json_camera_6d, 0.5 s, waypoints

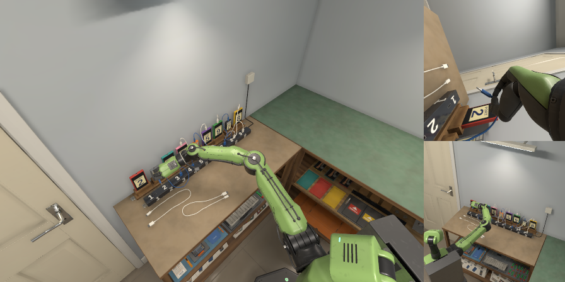R -268 173 1060, -74 39 54, -45 30 -84, 0, tips 17 38 107, 19 52 109, 7 45 64, -11 43 56. Base. Camera 1041, -3 -70 -72
{"arm": {"position": [-0.268, 0.173, 1.060], "rotation": [0.495, 0.868, 0.047, -0.449, 0.302, -0.841], "gripper": 0.000, "thumb": [0.017, 0.038, 0.107], "index": [0.019, 0.052, 0.109], "middle": [0.007, 0.045, 0.064], "ring": [-0.011, 0.043, 0.056]}, "base": [0.000, 0.000, 0.000]}

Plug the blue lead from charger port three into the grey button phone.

{"arm": {"position": [-0.306, 0.114, 1.056], "rotation": [0.132, 0.950, 0.284, -0.655, 0.299, -0.694], "gripper": 0.000, "thumb": [0.021, 0.060, 0.091], "index": [0.024, 0.032, 0.092], "middle": [0.006, 0.045, 0.064], "ring": [-0.011, 0.043, 0.056]}, "base": [0.000, 0.000, 0.000]}
